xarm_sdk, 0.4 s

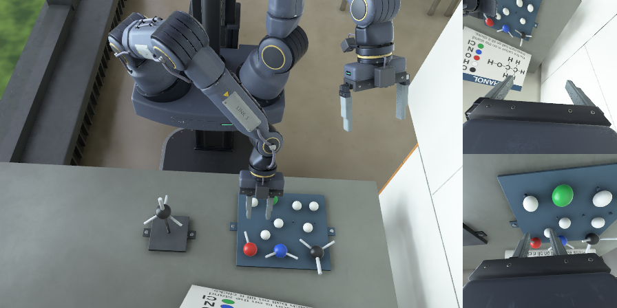R 454 157 61, 50 0 -87, 0 100 0, 40. L 375 368 394, 56 19 -81, -31 95 1, 110. Base. Camera 887 68 1043, -53 1 -85, -4 100 3
right.set_servo_cartesian([454.2, 157.3, 60.6, 179.9, 29.9, -179.9])
right.set_gripper_position(309)
left.set_servo_cartesian([375.3, 367.8, 394.3, 179.1, 36.0, -162.3])
left.set_gripper_position(850)
base.move(0.0, 0.0, 0.0)

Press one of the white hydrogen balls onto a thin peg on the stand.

right.set_servo_cartesian([465.7, 165.2, 64.5, 179.5, 34.0, -174.1])
left.set_servo_cartesian([375.4, 368.0, 394.3, 179.1, 36.0, -162.4])
base.move(0.0, -0.1, 0.0)
